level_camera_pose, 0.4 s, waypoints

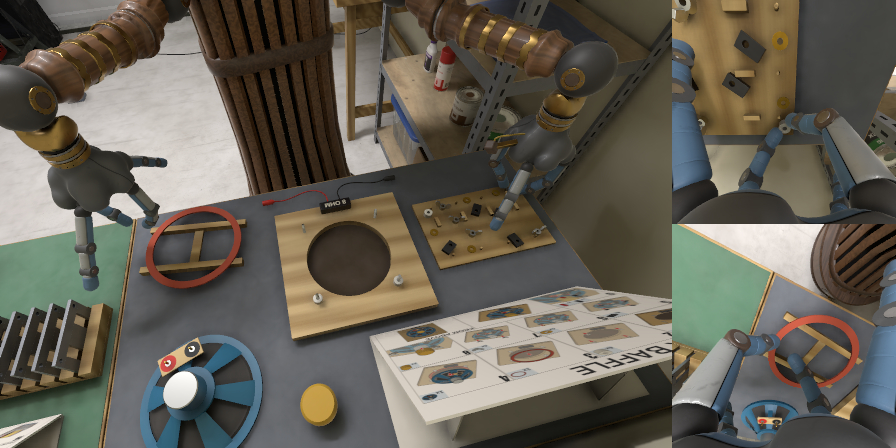R -429 527 373, 0 100 0, 99 0 -13, 24, tips 0 -22 179, 146 0 158, 0 22 178, -146 0 158. L 387 596 497, 0 100 0, -84 0 54, 13, tips 0 16 178, 139 0 163, 0 -16 178, -138 0 163. Base. Camera 621, -3 83 56, 100 4 0
R393632343500600500599500487024t500500500i500500500m500500500r500500500 L597649374500600500416500554013t500500500i500500500m500500500r500500500 B500500500

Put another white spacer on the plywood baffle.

L596648374500600500416500554000t500499500i492500506m500502499r509500507
